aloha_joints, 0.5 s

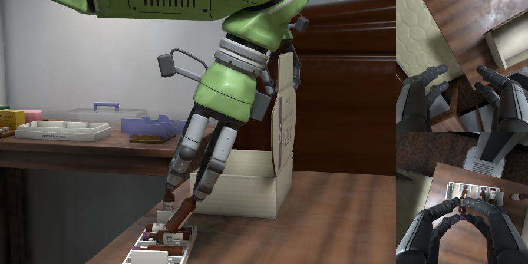R joints -12 -1 69 21 121 144 28, 448 -126 105, -37 -11 -92, -29 96 0, 4, tips 18 -10 145, 18 10 145, -18 14 146, -18 -11 146. L joints 34 -12 75 41 51 -128 74, 468 432 170, 10 -5 -99, -49 -87 0, 52, tips 18 34 147, 18 -34 147, -18 -34 146, -18 34 147. Torso joints 776. Base. Camera 661 -846 286, -26 95 -16, 96 27 0
[0.598, -0.202, 1.318, 0.723, 0.896, -2.233, 1.284, 0.41, 0.018, 0.034, 0.147, 0.018, -0.034, 0.147, -0.018, -0.034, 0.146, -0.018, 0.034, 0.147, -0.212, -0.021, 1.203, 0.358, 2.115, 2.515, 0.485, 0.03, 0.018, -0.010, 0.145, 0.018, 0.010, 0.145, -0.018, 0.014, 0.146, -0.018, -0.011, 0.146, 0.776, 0.000, 0.000, 0.000]

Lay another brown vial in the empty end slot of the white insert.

[0.599, -0.204, 1.319, 0.724, 0.897, -2.234, 1.284, 0.42, 0.018, 0.034, 0.147, 0.018, -0.034, 0.147, -0.018, -0.034, 0.146, -0.018, 0.034, 0.147, -0.128, 0.162, 1.060, 0.141, 2.032, 2.637, 0.456, 0.00, 0.018, -0.008, 0.144, 0.018, 0.008, 0.143, -0.018, 0.006, 0.143, -0.018, -0.003, 0.143, 0.776, 0.000, 0.000, 0.000]
